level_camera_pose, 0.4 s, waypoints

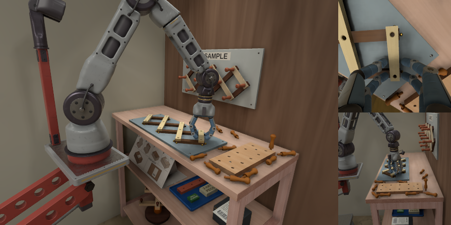R 152 325 792, -2 100 0, 98 2 -18, 29, tips 18 -22 146, 18 22 146, -18 23 146, -18 -22 146. Base. Camera 371, 1 28 96, 100 -2 0
R538581448498600500598502482029t500500500i500500500m500500500r500500500 B500500500

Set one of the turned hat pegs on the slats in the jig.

R574570438498600496599501484032t500498500i500502501r500498500
